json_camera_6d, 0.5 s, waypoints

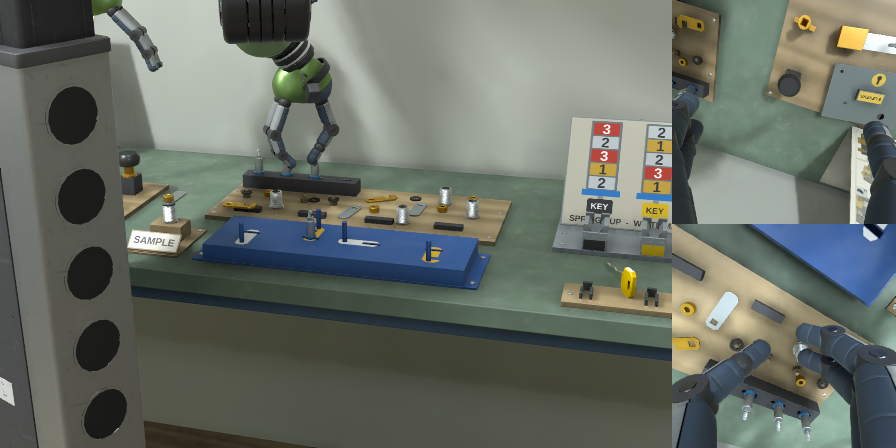R -54 -104 1556, -3 94 33, -94 8 -32, 20, tips 0 -20 145, 12 18 147, -12 18 146. L -363 -252 1630, 16 93 33, -98 11 15, 126, tips 0 75 145, 12 -74 147, -12 -74 147. Base. Camera 552, -1 -94 -35
{"right": {"position": [-0.054, -0.104, 1.556], "rotation": [0.331, 0.323, -0.887, -0.943, 0.079, -0.323], "gripper": 0.020, "thumb": [0.000, -0.020, 0.145], "index": [0.012, 0.018, 0.147], "middle": [-0.012, 0.018, 0.146]}, "left": {"position": [-0.363, -0.252, 1.630], "rotation": [-0.104, 0.353, -0.930, -0.982, 0.113, 0.152], "gripper": 0.126, "thumb": [0.000, 0.075, 0.145], "index": [0.012, -0.074, 0.147], "middle": [-0.012, -0.074, 0.147]}, "base": [0.000, 0.000, 0.000]}

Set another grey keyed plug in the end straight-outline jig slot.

{"right": {"position": [-0.078, -0.150, 1.682], "rotation": [0.331, 0.329, -0.884, -0.942, 0.068, -0.327], "gripper": 0.021, "thumb": [0.000, -0.020, 0.145], "index": [0.012, 0.018, 0.146], "middle": [-0.012, 0.018, 0.146]}, "left": {"position": [-0.363, -0.252, 1.630], "rotation": [-0.104, 0.353, -0.930, -0.982, 0.113, 0.152], "gripper": 0.126, "thumb": [0.000, 0.075, 0.145], "index": [0.012, -0.074, 0.147], "middle": [-0.012, -0.074, 0.147]}, "base": [0.000, 0.000, 0.000]}
